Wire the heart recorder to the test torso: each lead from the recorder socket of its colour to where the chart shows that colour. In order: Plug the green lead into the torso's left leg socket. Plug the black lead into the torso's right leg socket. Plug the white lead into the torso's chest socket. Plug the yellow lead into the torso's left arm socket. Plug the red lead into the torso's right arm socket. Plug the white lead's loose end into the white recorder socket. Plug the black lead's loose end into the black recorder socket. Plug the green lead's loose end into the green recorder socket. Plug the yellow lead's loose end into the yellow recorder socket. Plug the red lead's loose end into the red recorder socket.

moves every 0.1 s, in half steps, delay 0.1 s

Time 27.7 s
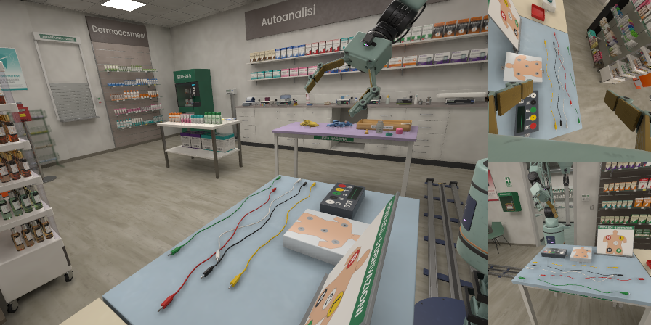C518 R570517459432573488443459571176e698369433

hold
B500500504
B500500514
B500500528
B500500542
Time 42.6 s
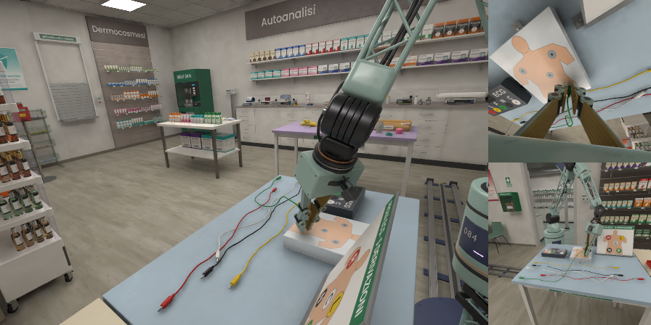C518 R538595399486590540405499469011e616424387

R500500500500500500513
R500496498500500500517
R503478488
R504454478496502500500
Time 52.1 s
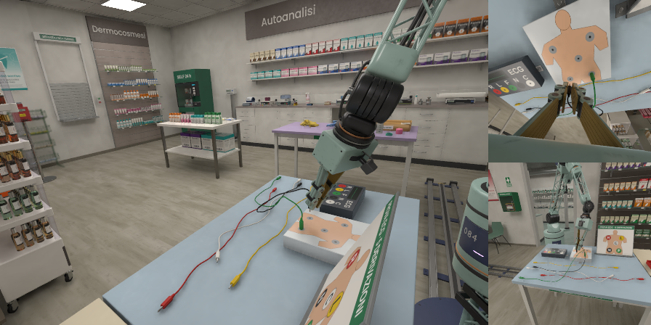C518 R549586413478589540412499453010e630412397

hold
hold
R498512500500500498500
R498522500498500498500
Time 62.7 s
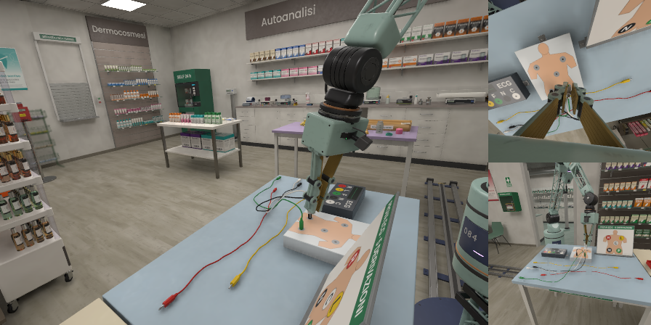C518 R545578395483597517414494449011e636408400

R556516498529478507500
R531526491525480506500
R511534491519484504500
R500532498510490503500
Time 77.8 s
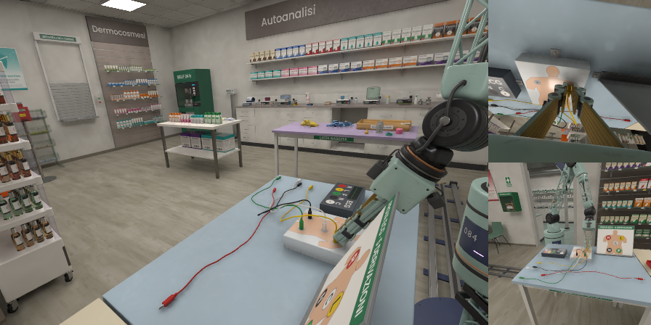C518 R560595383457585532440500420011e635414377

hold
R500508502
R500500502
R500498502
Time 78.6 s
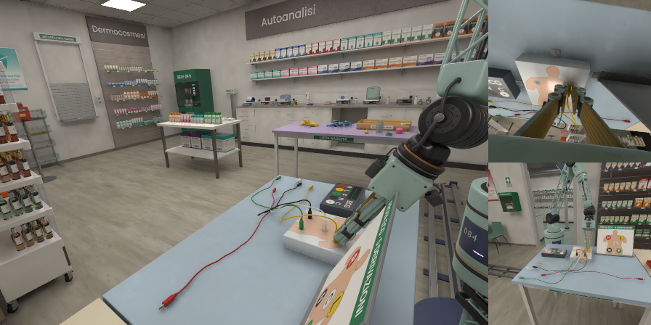C518 R560595383459586530441499420011e635413379

R502498500500500500517
R512480497500502500500
R525458493498504498500
R547442503489512495500
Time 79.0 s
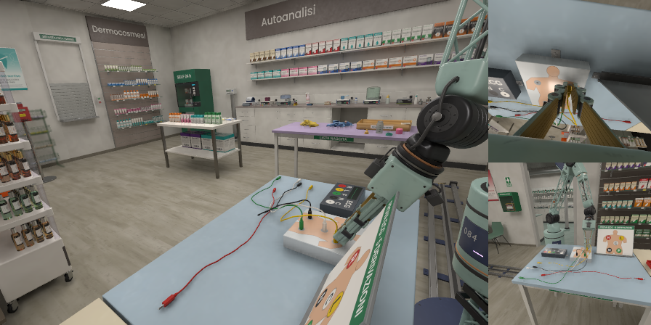C518 R560595383460587530440500420011e636413379

R566434516481522492500
R552456521473526491500
R534470517471526491500
R513468513469528493500
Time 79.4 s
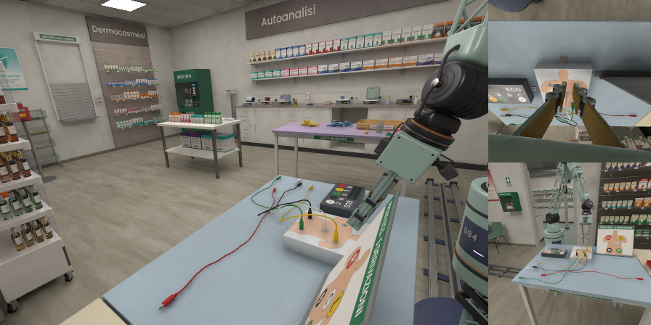C518 R570584385467591524431493428026e649404389

R491466507469528495500
R466462499472528497500
R447460493474528499500
R430468485476528498500
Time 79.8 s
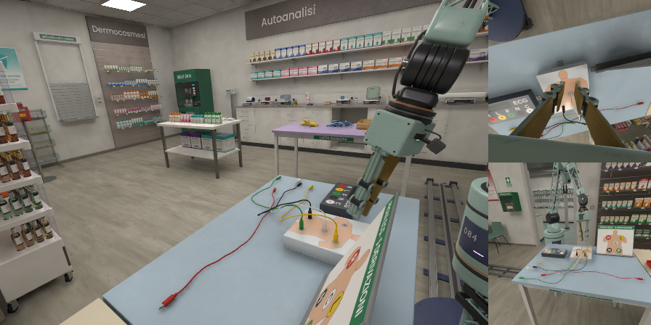C518 R569577386472596510418482446028e656399400

R423474477478526496500
R417482472475524494500
R410488469471522495500
R403496471467522495500
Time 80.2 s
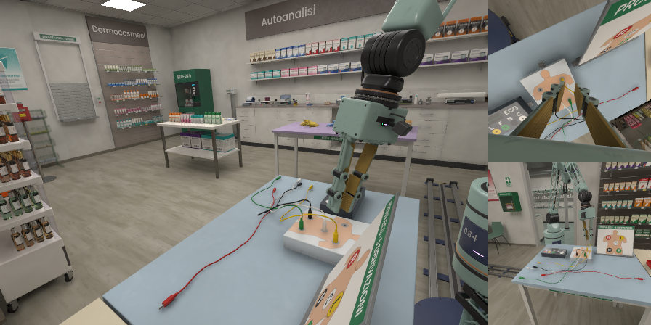C518 R554571382477597499409478466028e650401403

R401504474466522497500
R400510480466524499500
R400514484466524501500
R400516484464522502500
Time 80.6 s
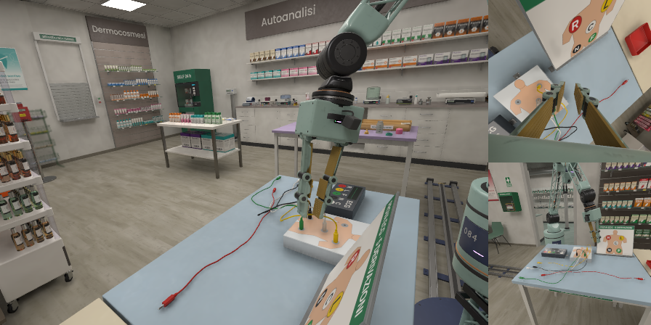C518 R534571377480596482404477486028e635408407

R400520484464522502500
R398524482462522502500
R400528482462522504500
R398528482462522504500
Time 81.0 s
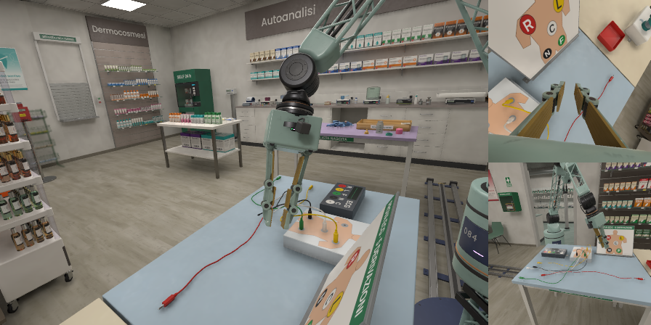C518 R513575374477590463403478507028e618418412

R400528484462522506500
R400530484462522506500
R402532486462522506500
R404534483462522506500
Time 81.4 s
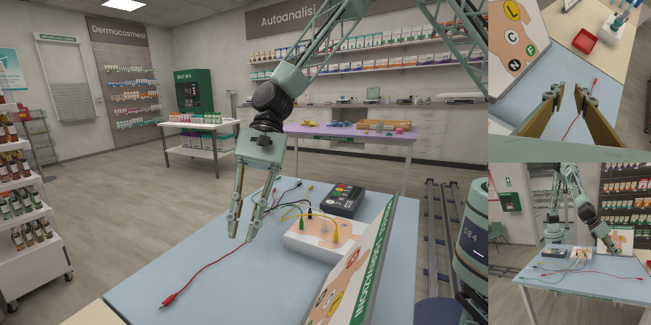C518 R492581370470579446405482526028e602432418

R410534485462522504500
R416532484462524504500
R420532484462524504500
R428532485466522503500
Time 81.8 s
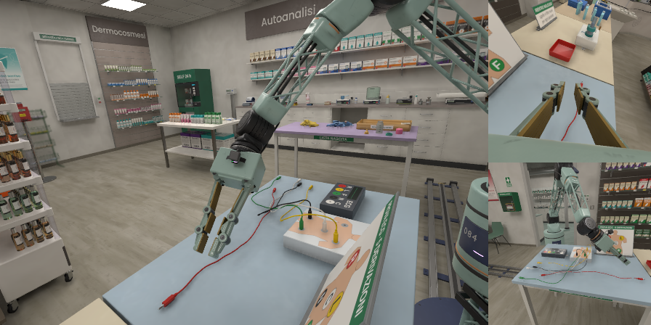C518 R473587367461564434410490543028e588448422

R440534486470520503500
R458530486478514504500
R473526487486510503500
R485522487
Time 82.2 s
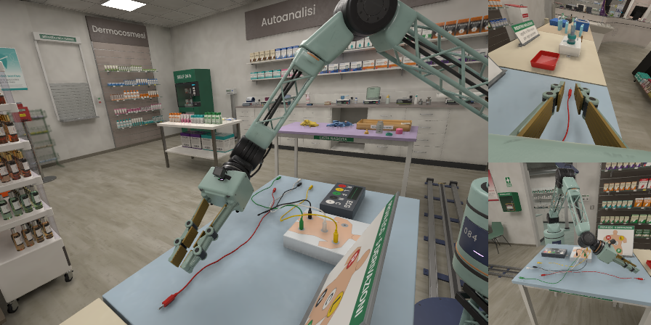C518 R460593365452550428416499555028e578462424

R495512490496504500500
R499508494
hold
hold
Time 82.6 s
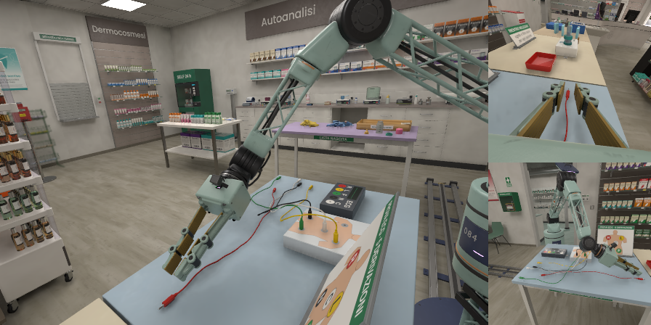C518 R457596363450547427418500557028e575465423

hold
hold
R493512489
R486522477500502500500
R483536474
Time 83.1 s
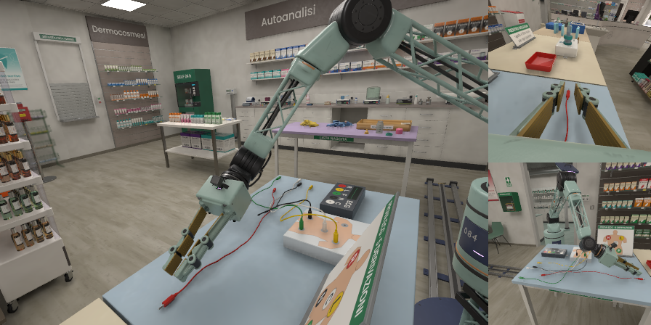C518 R457596362450547428418500557028e575466422

R490534483500502502500
R495534492
R498532496
R498522500
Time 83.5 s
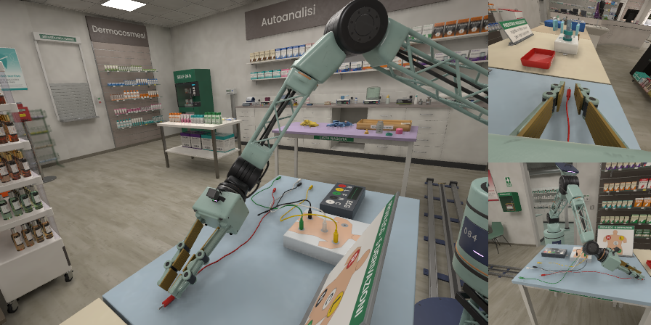C518 R455604358449547428418500558028e572472420

R500514500
hold
hold
R500502500
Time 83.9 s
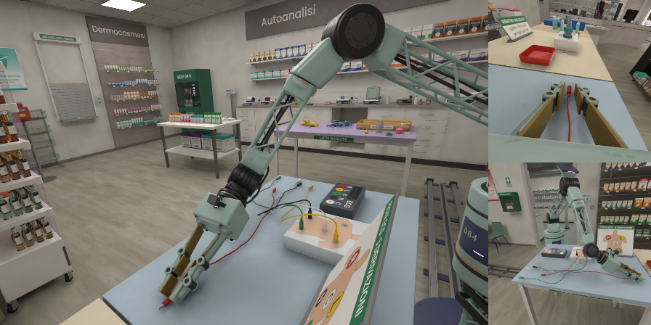C518 R455607358449547428418500558028e570474419

R500500500500502500472
hold
R500500500
hold
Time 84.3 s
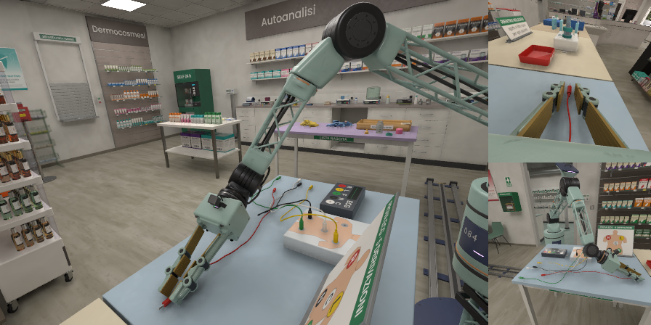C518 R455607358448547429419500559025e570474419

hold
hold
hold
hold
R502480500502498500500
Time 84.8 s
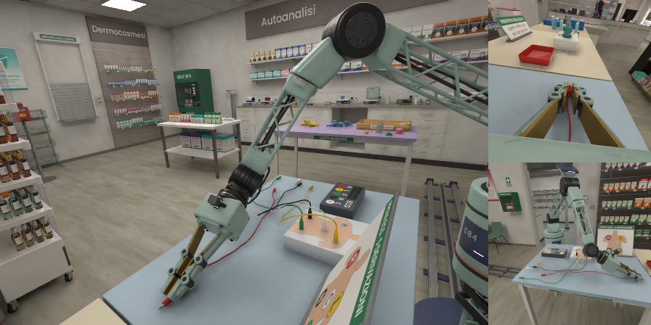C518 R455607358448547428419500559011e570474419

R510458501504496500500
R539442504516492494500
R565438506527486493500
R584444512535482490500
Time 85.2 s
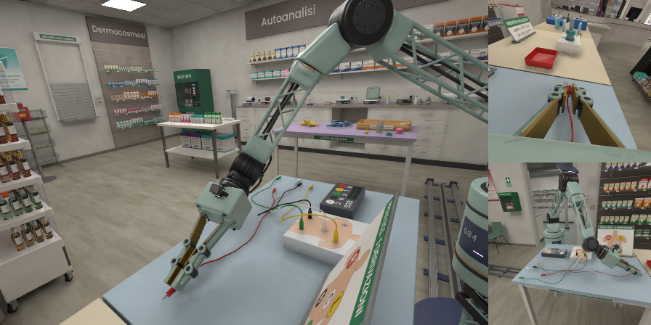C518 R459599359451551430417497556011e574467419

R586452520537480490500
R589460525537478490500
R593458527537480490500
R601458526539480488500
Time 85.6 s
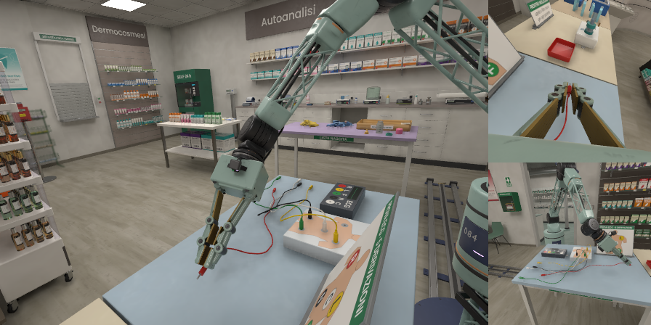C518 R477589363461569439411488543011e589446417

R605456526539482488500
R605458526539482488500
R607458526537482490500
R607460526537482490500
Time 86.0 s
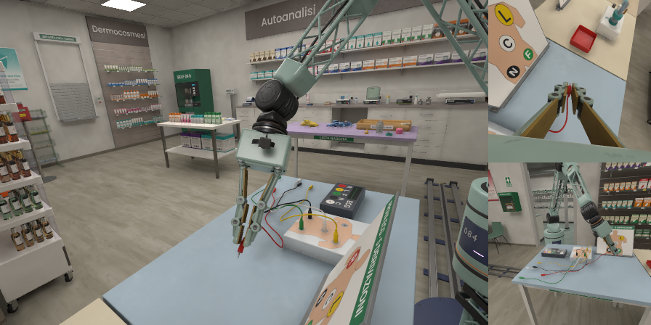C518 R498580368471584454406483529011e605429413

R607460528539482490500
R607462530539482490500
R607464530539484490500
R608466531539484492500
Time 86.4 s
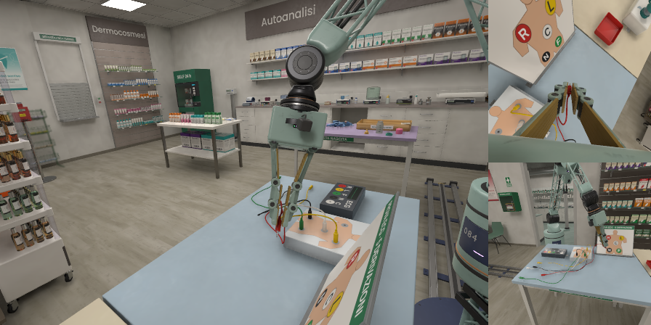C518 R520572373478594473403481514011e623415408

R608468531541484492500
R606474534541484492500
R602482536541484492500
R598494538541486492500
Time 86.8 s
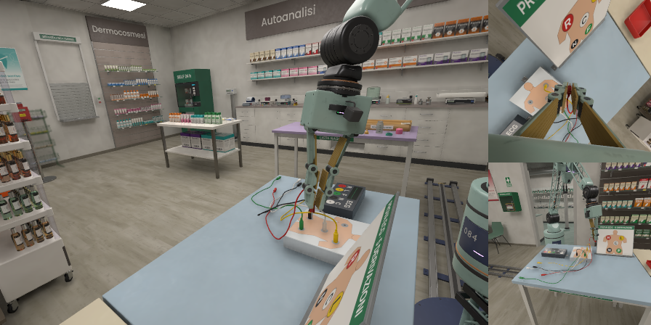C518 R542566380482598496402482498011e641405404

R590506539542486494500
R582522540542486494500
R575536543541486492500
R567554546541484492500
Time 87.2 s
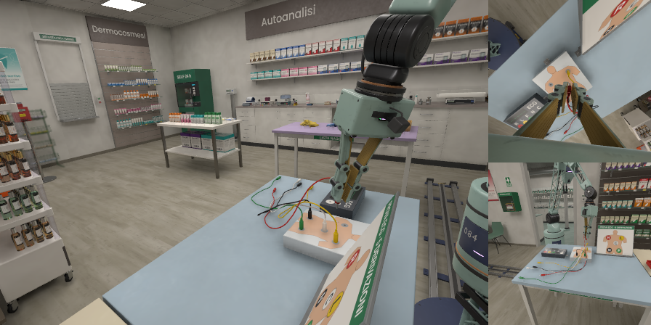C518 R560568388483596521402487483011e651401399

R557566549537484492500
R541566544529486493500
R524558540521490494500
R511544529512494495500
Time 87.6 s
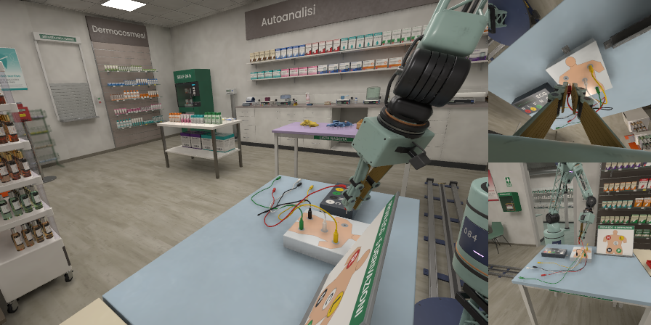C518 R570580397484590540404496471011e645405390

R504528518506498497500
R501514510
R498508504
hold
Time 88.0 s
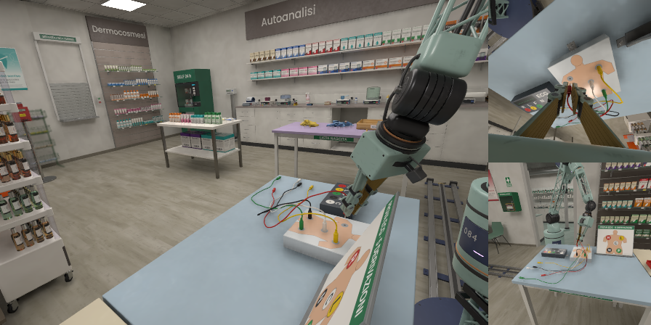C518 R571586400485589544405499469011e639409387

hold
hold
R500500502
R500506502498500498500
R500516500498498496500
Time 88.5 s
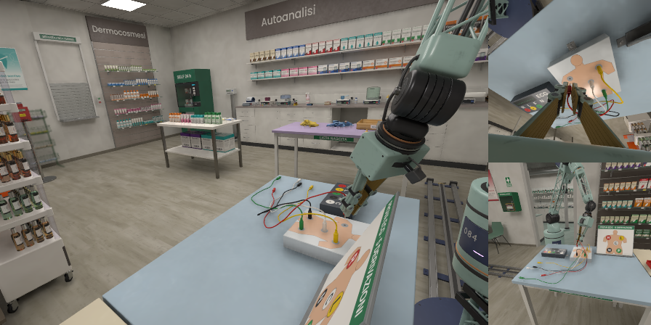C518 R571586401485589544405499469011e639409387

R500524500497498494500
R500524500
R500520502
R500518500
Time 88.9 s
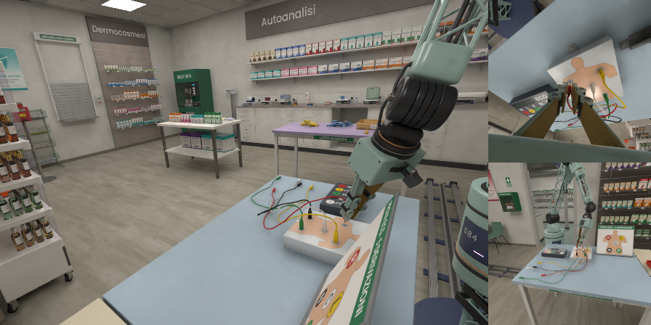C518 R571590401487590542405501468011e635411387

R500514500
hold
hold
hold
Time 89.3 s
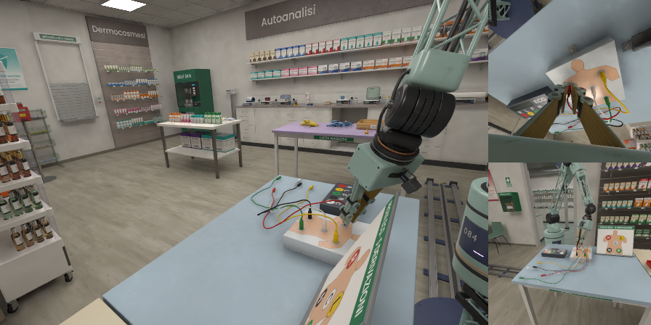C518 R571593401487590542405501468011e633413386

hold
R500510500
R500518500
R500524500
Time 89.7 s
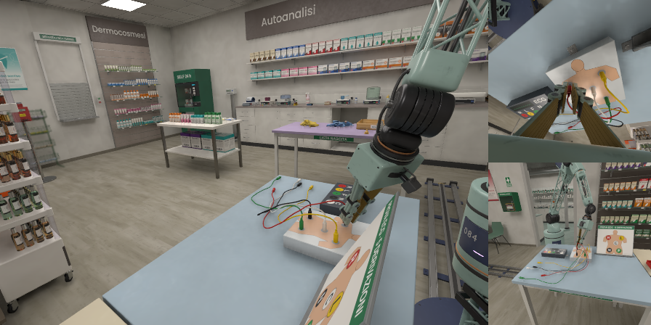C518 R571593401487590542405501468011e633413386

R500524500
R500522500
hold
hold
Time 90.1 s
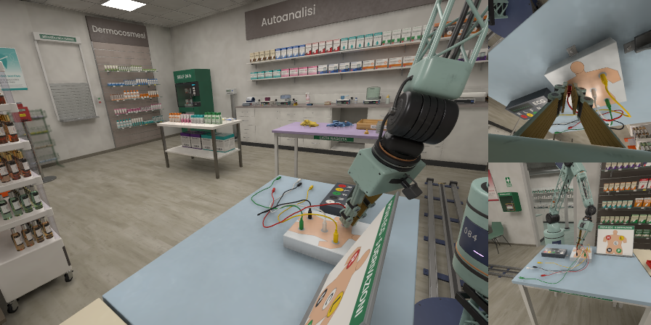C518 R571595401486589544405501468011e631414384

hold
R500508502
R500500502
R500498502
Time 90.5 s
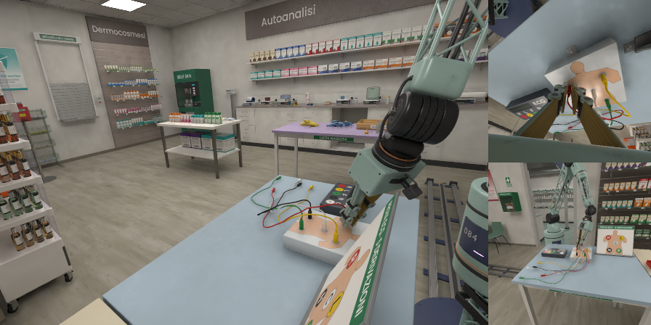C518 R571595400486589543405501468011e631414385

hold
hold
R500498500502500500513
R500500500
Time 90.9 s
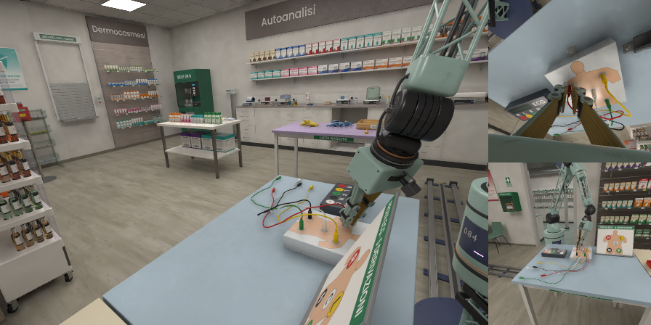C518 R571595401486590542405500468011e632414386

hold
hold
R500496498500500500494
R501478492
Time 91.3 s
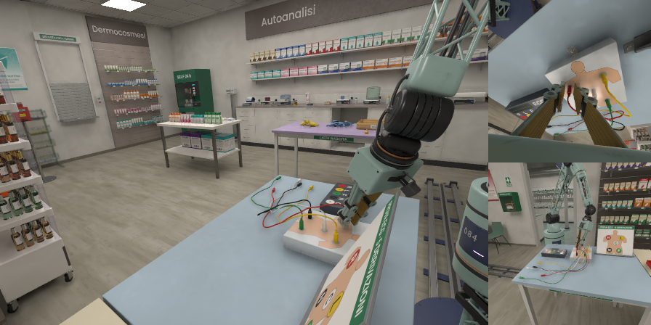C518 R571595401487590542405501468024e631414386

R501454490500496498500
R493438513501484494500
R482436542503474488500
R474446565504468483500
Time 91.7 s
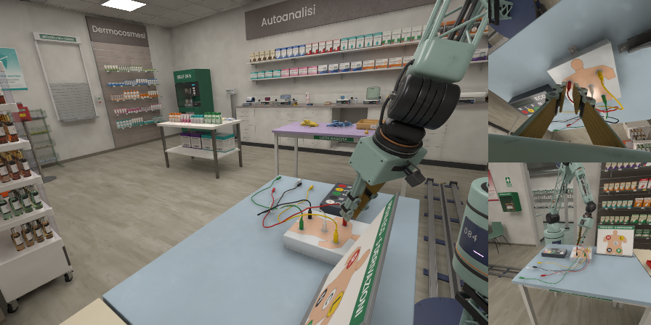C518 R570587400486590542407503464018e638409388

R475456571504466481500
R475466575506466481500
R479472576508468481500
R483476572508468479500
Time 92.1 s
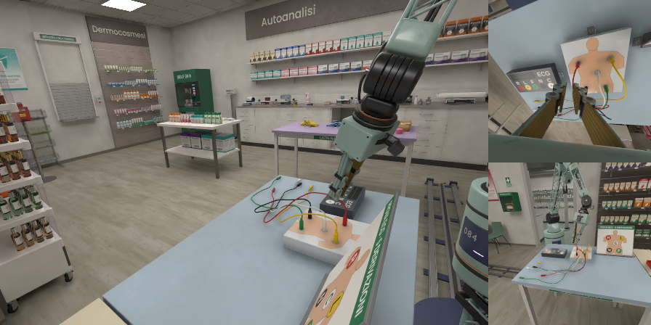C518 R566577414489591540419515443018e642405400

R489480567508470477500
R492486563508472477500
R492492557508474475500
R493496555507474473500
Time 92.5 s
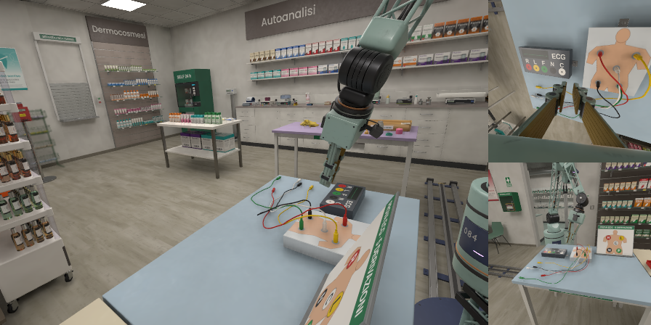C518 R563573429494591541437528428018e641405407

R491500553507474471500
R491504553507474471500
R489506553505474471500
R489508555503476472500
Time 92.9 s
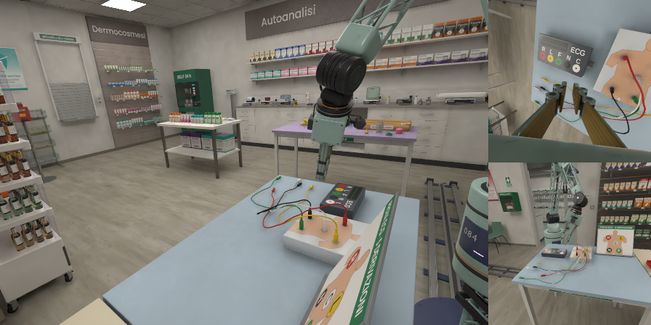C518 R561573440505590543459541419018e635408412

R488510558503476474500
R486514560503474474500
R488514558503474472500
R486514560503474472500
